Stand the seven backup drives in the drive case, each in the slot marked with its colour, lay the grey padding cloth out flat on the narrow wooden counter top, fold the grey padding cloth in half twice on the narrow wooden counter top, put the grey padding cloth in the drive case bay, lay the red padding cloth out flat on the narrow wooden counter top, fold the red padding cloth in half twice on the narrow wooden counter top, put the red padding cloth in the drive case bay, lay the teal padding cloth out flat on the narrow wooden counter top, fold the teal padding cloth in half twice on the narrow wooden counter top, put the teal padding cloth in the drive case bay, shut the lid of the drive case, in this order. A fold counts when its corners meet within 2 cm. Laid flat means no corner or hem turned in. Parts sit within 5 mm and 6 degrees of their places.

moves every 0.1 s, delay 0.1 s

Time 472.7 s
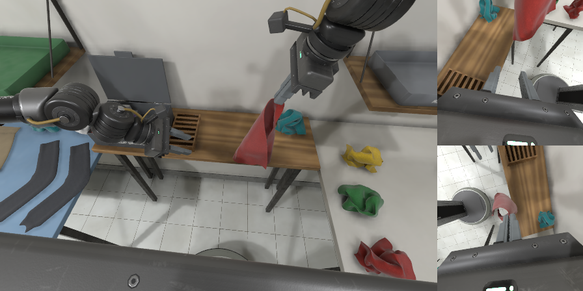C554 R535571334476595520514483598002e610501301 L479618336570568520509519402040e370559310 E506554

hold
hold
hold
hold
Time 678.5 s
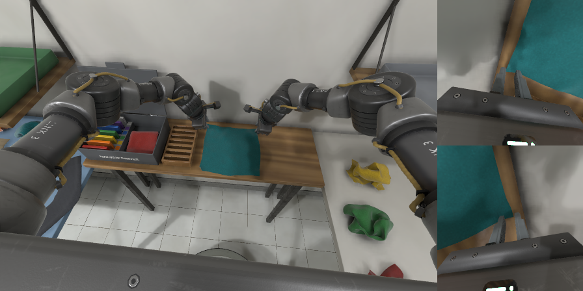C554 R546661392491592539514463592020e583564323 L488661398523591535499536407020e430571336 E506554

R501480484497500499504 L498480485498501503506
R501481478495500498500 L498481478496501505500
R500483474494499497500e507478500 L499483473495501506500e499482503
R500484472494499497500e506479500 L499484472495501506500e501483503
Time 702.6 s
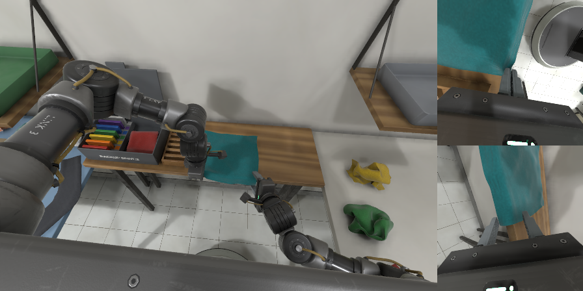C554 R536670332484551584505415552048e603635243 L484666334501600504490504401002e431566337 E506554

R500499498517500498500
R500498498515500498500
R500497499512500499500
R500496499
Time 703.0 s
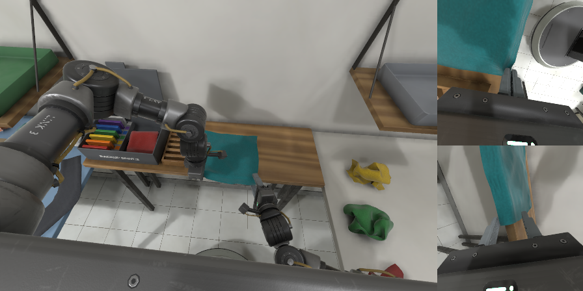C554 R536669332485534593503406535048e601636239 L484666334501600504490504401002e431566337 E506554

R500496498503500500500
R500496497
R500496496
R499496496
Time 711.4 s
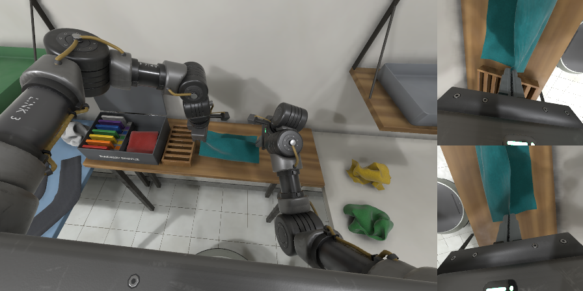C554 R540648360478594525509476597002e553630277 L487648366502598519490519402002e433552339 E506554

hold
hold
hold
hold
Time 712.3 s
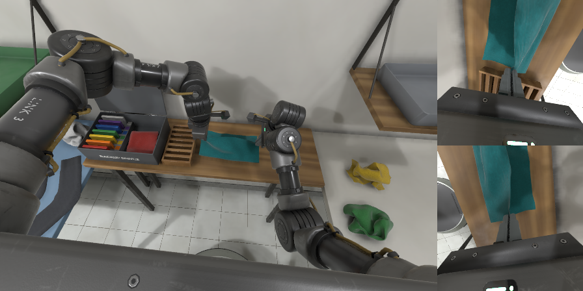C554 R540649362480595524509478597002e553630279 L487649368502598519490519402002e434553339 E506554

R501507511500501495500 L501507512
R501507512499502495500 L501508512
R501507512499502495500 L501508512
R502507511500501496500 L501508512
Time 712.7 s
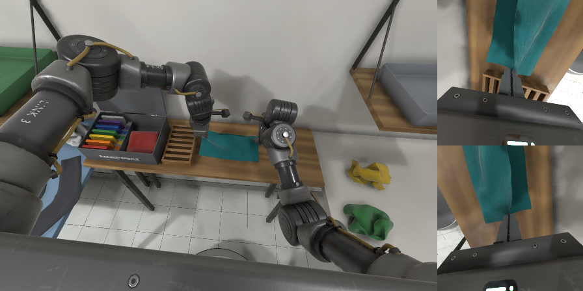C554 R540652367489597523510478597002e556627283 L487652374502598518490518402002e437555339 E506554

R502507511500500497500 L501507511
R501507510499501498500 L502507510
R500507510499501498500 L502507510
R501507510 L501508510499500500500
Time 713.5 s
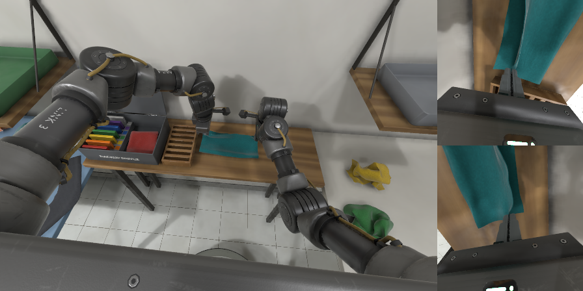C554 R541658375495598521509479597002e556623288 L488658381502598517490517402002e443560338 E506554

hold
R500500500 L500500500
hold
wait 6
R500501501 L500501502
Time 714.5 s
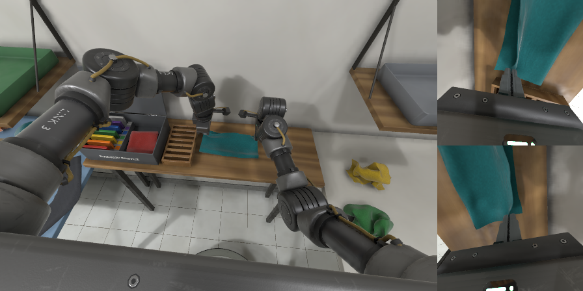C554 R541659375495598521509479597002e556622289 L488659382502598517490518402002e444561338 E506554

R500502502 L500502503499500500500
R501503505499500500500 L501504505
R501505506498501499500 L501505506
R501506507498501499500 L500505507499500500500
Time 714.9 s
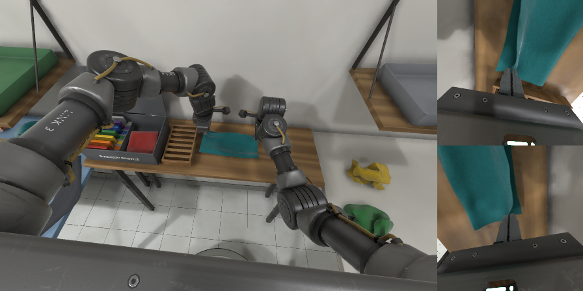C554 R542660377495598520509480598002e555622290 L489660384502599516490517402002e445562338 E506554

R501507507498500499500 L500506508
R501506506498500499500 L500506507499500500500
R501506506498500499500 L500506506
R501506505497500499500 L500505506499500500500
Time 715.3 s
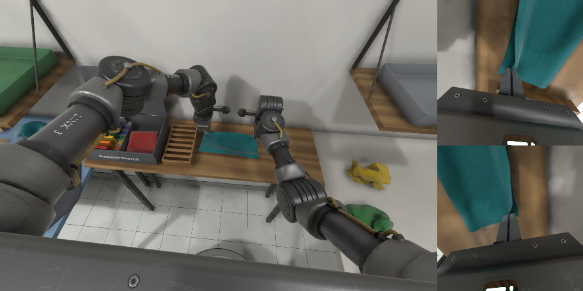C554 R542663379497598517510483598002e555619294 L488662387502599515490515402002e449564337 E506554

R501506504 L501505505
R500504503 L501504504
R500503502499500500500 L500503502
hold
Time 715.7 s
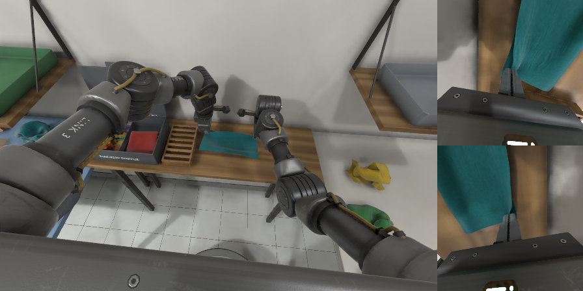C554 R542665381498599515509485598002e554616296 L489664389502599514490514402002e453566336 E506554

hold
R500500500
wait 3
R500500500500500500510 L500501500499500500506
R500500500500500500506
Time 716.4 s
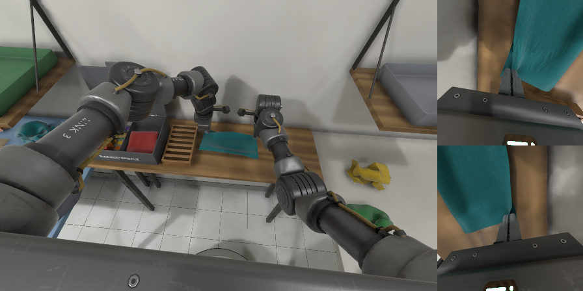C554 R542665381498599514509486599002e554615297 L489664389502599514490514402002e453567336 E506554

R500500500500500500510 L500500500500500501509
L500500501
hold
hold
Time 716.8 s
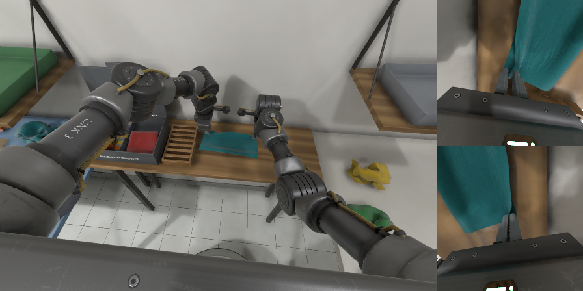C554 R542665381498599514509486599009e554615297 L489664389501599514490514401011e455567336 E506554

R500500500500500500505 L500501500500500500506
R500500501
hold
hold
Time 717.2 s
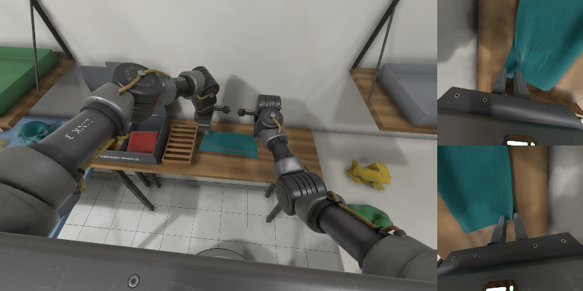C554 R542665381498599514510486599017e554615297 L489664389501599514490514401017e455567336 E506554

R500499500 L500500500
R500498500 L500499501
R500496501500500499503 L500497502500500500503
R500494502 L500494502
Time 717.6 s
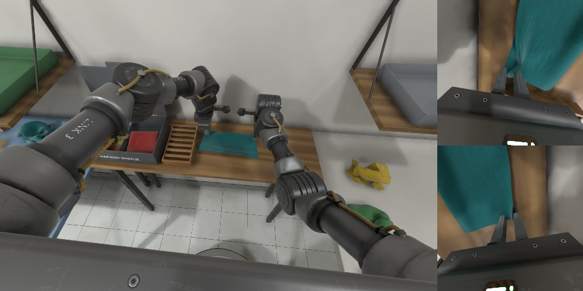C554 R542665382498599514509486599017e554615297 L489664389501599514490514401017e455567336 E506554

R501491502 L501490502500500500505
R502488500 L500488501
R502485498501500500504 L500486499501500499500
R503483495 L499484498502500499500
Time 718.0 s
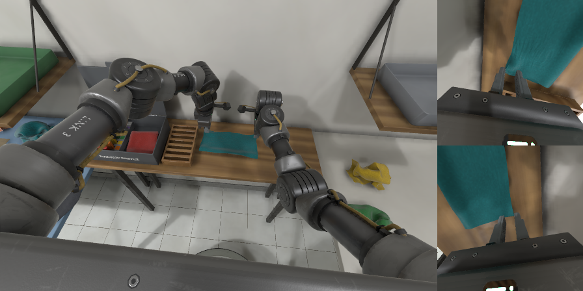C554 R543660382498599515509485598024e554615298 L489659390502599514490514402022e453564336 E506554

R503484494501500500500 L499483497502500500500
R504483494502500500500 L499483496e490483503
R503486494 L500485496501500500503
R503489495501500500500 L500489497501500500500
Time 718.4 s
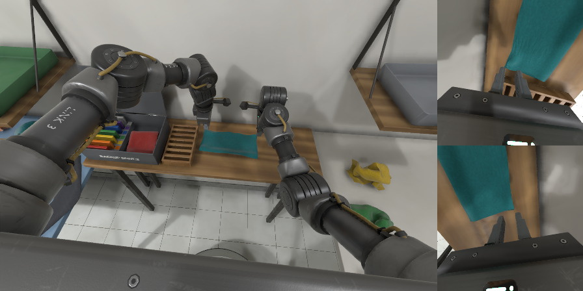C554 R544653380498599517509483598024e557616296 L489653389502599516490516402022e449559338 E506554

R502494497 L500494498
R500498499
hold
hold
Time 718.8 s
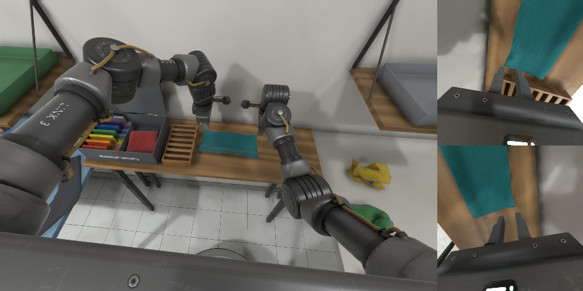C554 R544651379499598518509483598024e558617296 L489651388502599517490517402025e447556338 E506554

hold
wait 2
R501499497501500500503 L501499499500497499506
R502498494 L503499498501494499513
R503497489502500501500 L505499496501490498500
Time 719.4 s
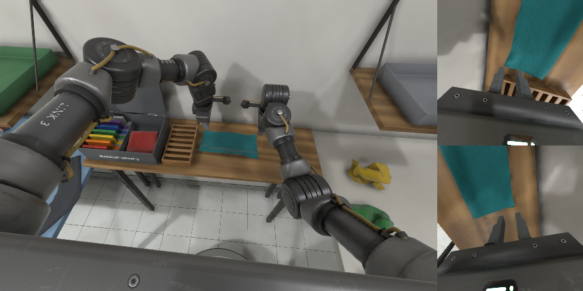C554 R544651378498598518509482598024e558618295 L489651388502599517491517402025e447556338 E506554

R503495486503500502500 L507499494501487497509
R504495482503500502500 L507499493500484497500
R505495482503500501504 L508498493501482497506
R505495482503499501500 L508499493501482496500
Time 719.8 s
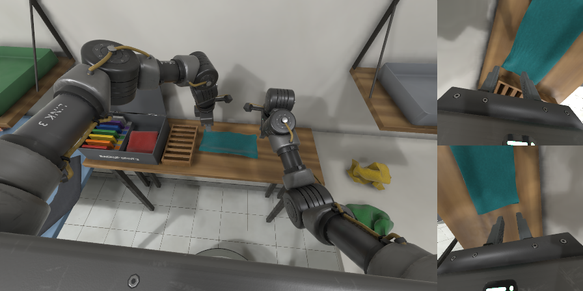C554 R546649373497598522510479597027e560622290 L491650386502598518509518402045e446557338 E506554

R505495482503499502500 L509499493501482496505
R504495481503500502500e510511483 L509499494500482496500
R504497481504500501504 L511500494499483495505
R504498481504500500500 L512502494499484494500
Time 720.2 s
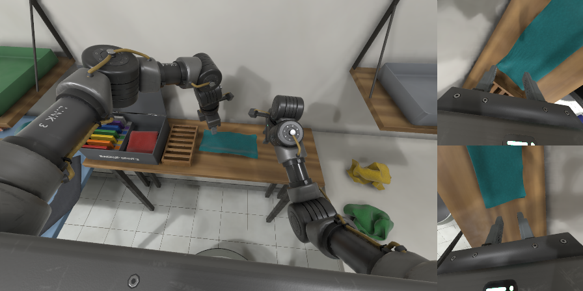C554 R548647366494596526510474596031e563628283 L495650383503598520535518408056e446559338 E506555

R504499481504500499500 L514503494499484493505
R503499481504500499500 L514503495499484492500
R503500481505500500505 L514503495499483492505
R504499480505500500500 L514503496499483492500
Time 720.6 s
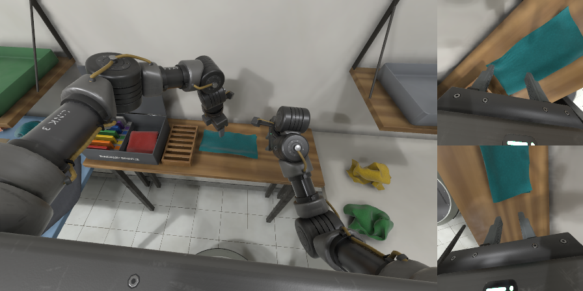C554 R549647358495595532509468594035e568632275 L500651381507598520557512419066e446563338 E506554

R504499481505500499500 L514503495498484493503
R504500480504500499500 L514503495498484493500
R503500481504500500505 L514504496499484494500e503506498
R502501480505500500500 L512506497500483495500
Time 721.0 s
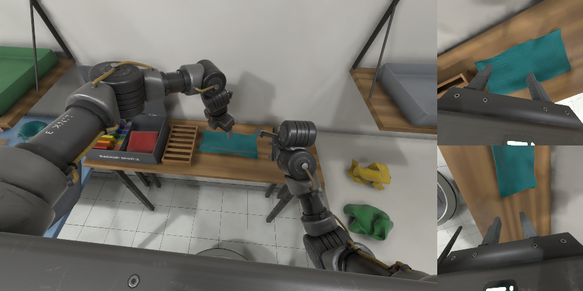C554 R551646350496592539509462592040e573636266 L506652379513597520575504434074e447567337 E506554

R501501479506500500503 L510508498500482497504
R501502479506500499500 L509509498500482499500
R501502479505499499503 L508510498500482500500
R501502479505499499500 L508510498500482500500
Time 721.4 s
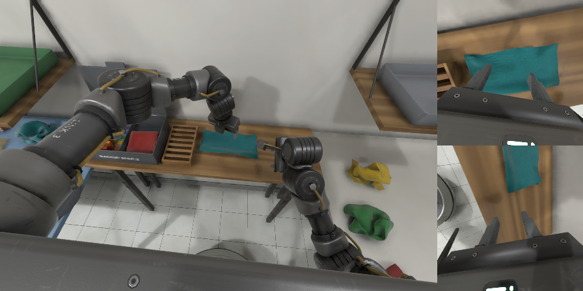C554 R551647342496589546509454589048e579639257 L510655378512597523589500455078e451570336 E506554

R500502480505500500500 L507510499500483500500
R500502482505500500500 L506511498500486500500
R500502486504500500504 L504511499501489500503
R499502490503500500500 L503511499501493500500
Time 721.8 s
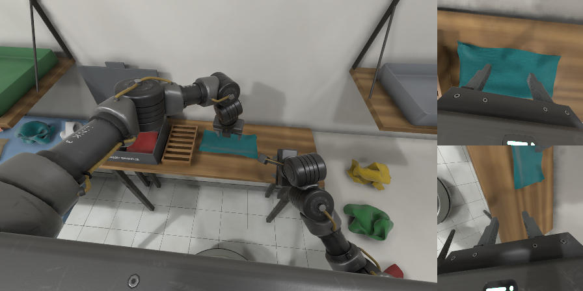C554 R552648334497585552508448585051e588639248 L513660378506597525597500477078e458574333 E506554

R499502493502500500500 L501511500
R499502495 L500511500
R499502496501500500500 L500511500
R499501496 L500509500
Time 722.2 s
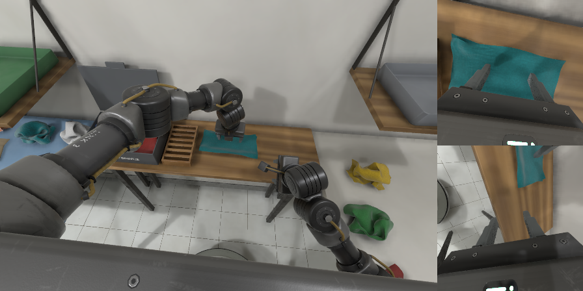C554 R551648330497583555508445583055e593638244 L514664377505597526599500483081e460577332 E506554

R500501497501500500500 L500506500
R500500499501500500500
L499501500500500500497
L499501500499500500509
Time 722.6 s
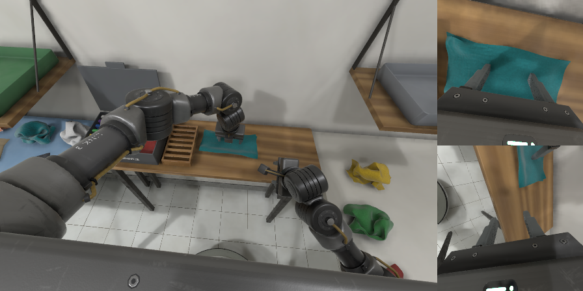C554 R551649329497583556508444582055e596638244 L514667378504597526599500483081e461578331 E506554

hold
hold
hold
L500501500
hold
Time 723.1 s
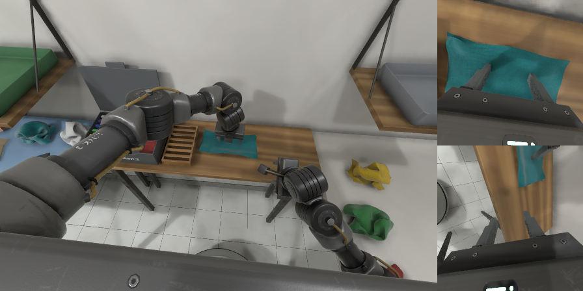C554 R551649329497583556508444582055e596638244 L514667377504597525599500483080e461578331 E506554

hold
L500501499500502500500
L501501498500504500500
L502501497500507500500
L502501496500510500500
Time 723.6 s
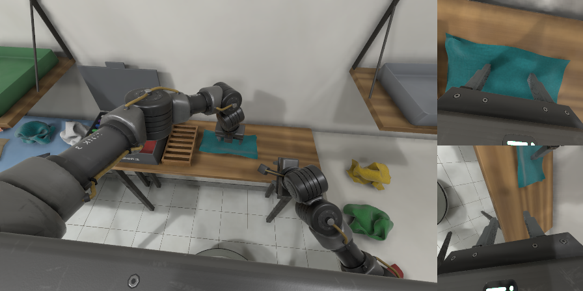C554 R551649329497583556508444582055e596638244 L514667377506597525598500478080e461578331 E506554

L502501496500512500500
L502501496500513499500
L503501495500513499500e492497503
L503501495500513500500e496494503
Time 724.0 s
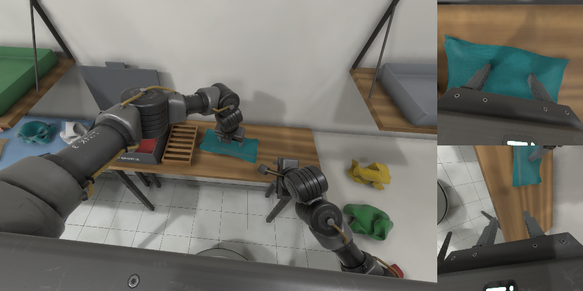C554 R551649329497583556508444582055e596638244 L515667375510597524593500464080e458578332 E506554

L503501495500513500500e498496503
L503501495500513500500
L502501496500513500500
L502501496500513500500
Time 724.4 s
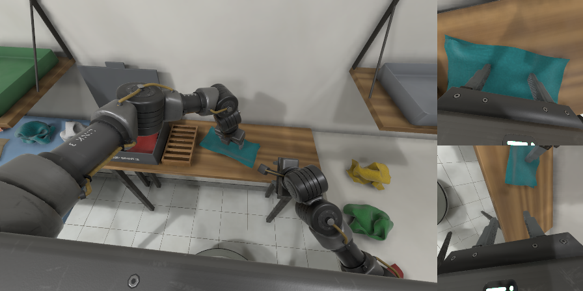C554 R551649329497583556508444582055e596638244 L516667374513597522585500448080e456576333 E506554

L502501496499513500500
L502501496499513500500
L503501497500513500500
L503501497500513500500
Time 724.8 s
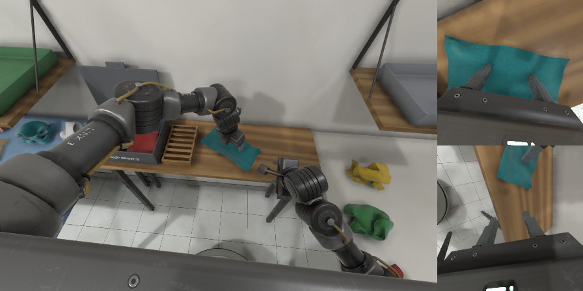C554 R551649329497583556508444582055e596638244 L517667372517597519574500433080e455575333 E506554

L502501497500513500500
L501501497500512500500
L501501497500509500500
L501501498500506500500
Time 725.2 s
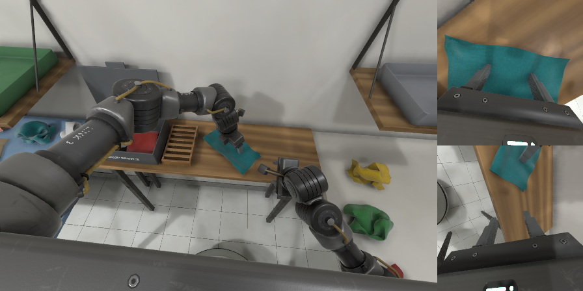C554 R551649329497583556508444582055e596638244 L518667371520597516562500422080e454575334 E506554

hold
hold
hold
L500501499500503500500
L500501499500505500500
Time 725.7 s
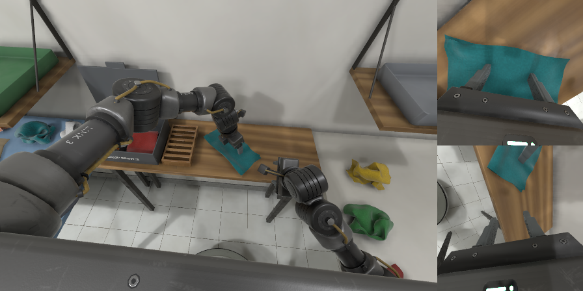C554 R551649329497583556508444582055e596638244 L518667371521597516559500420080e454574334 E506554

L500501498500508500500
L500501497500511500500
L501501497500513500500
L501501497500514500500
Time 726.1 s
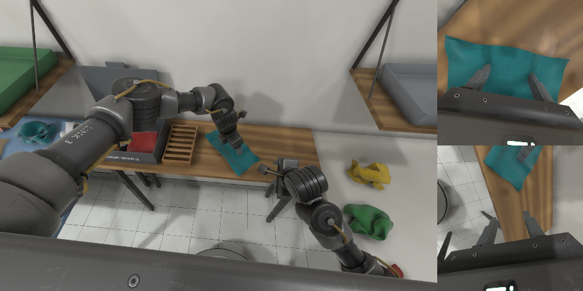C554 R551649329497583556508444582055e596638244 L518667370522597513551500414080e453574334 E506554

L501501496500514500500
L501501496499514500500
L501501496499514500500
L501501496500514500500
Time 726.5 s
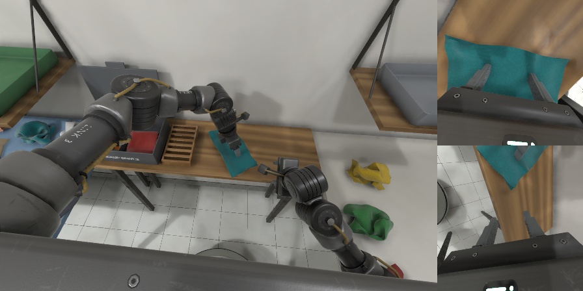C554 R551649329497583556508444582055e596638244 L518667369525597509534500406080e454573334 E506554

L501501496500514500500
L501501495500514500500e504494501
L500501495500515500500
L499501494500515500500
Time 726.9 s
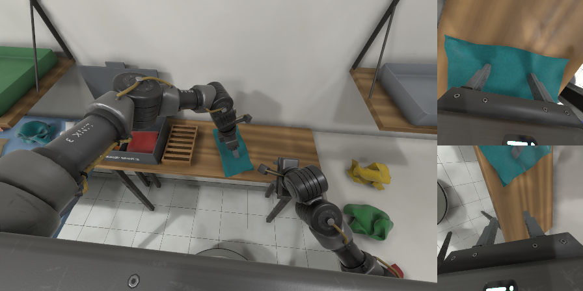C554 R551649329497583556508444582055e596638244 L519667367526597504515500401080e455571335 E506554

L499501494500514500500
L499501493500513500500
L500501493500512500500
L500501492499509500500
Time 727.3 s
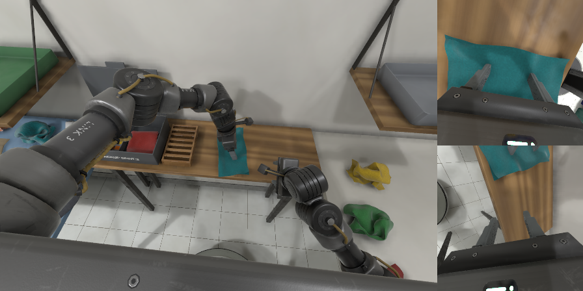C554 R551649329497583556508444582055e596638244 L519667365526597499496500400080e455569335 E506554

L499501492500506500500
L499501491
L499501493
L499501495
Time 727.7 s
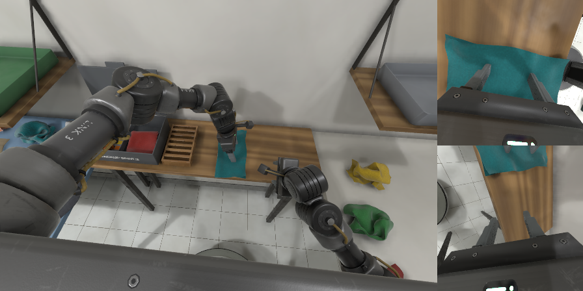C554 R551649329497583556508444582055e596638244 L518667362526596497486500401080e455569335 E506554

L499501497
hold
hold
hold
L500501498
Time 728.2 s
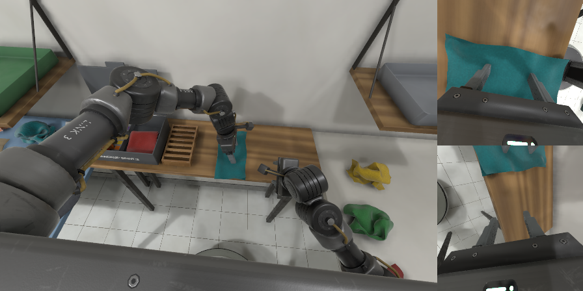C554 R551649329497583556508444582055e596638244 L518667361526596497486500401080e454569335 E506554

L499501497
L499501495
L499501494
L499501493500501500500
